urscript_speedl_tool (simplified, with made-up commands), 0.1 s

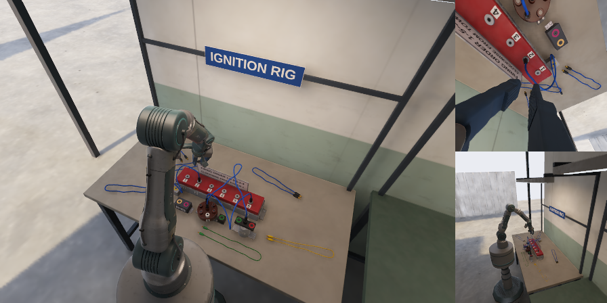R -141 919 822, -20 93 29, -97 -15 -18, 20. Base. Camera 1179, 1 71 70, 100 -2 0

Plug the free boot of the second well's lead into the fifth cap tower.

speedl(in_tool([-0.056, 0.075, -0.019, -0.20, 0.06, 0.67]), a=5)
rq_move(197)
set_base([0.000, 0.000, 0.00])
